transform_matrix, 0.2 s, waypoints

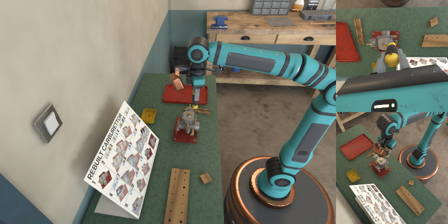R 555 104 285, 0 0 -100, -47 88 0, 31. Camera 338 846 871, 33 -67 -66, -91 -41 -4
matrix: -0.881 -0.473 -0.003 0.555 -0.473 0.881 -0.001 0.104 0.003 0.001 -1.000 0.285; gripper: 0.031

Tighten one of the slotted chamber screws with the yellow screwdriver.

matrix: -0.997 0.082 -0.003 0.554 0.082 0.997 -0.003 0.104 0.003 -0.004 -1.000 0.285; gripper: 0.022
